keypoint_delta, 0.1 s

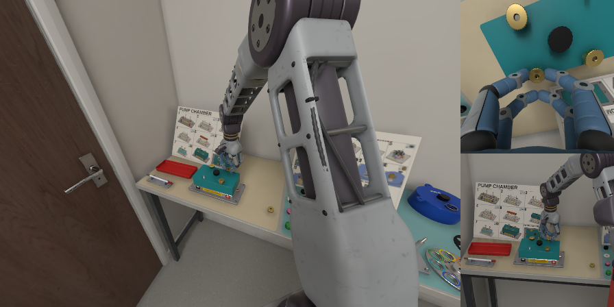R 2 441 567, 0 100 0, -79 0 61, 19, tips 19 -18 146, 18 18 147, -18 7 143, -18 -5 142. Base. Head -18 33. Camera 541, 0 54 84, 100 0 0

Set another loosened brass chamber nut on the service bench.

R492499504493501520507501479t500512496i500484494m500497499r500502499 B500500500 E501500
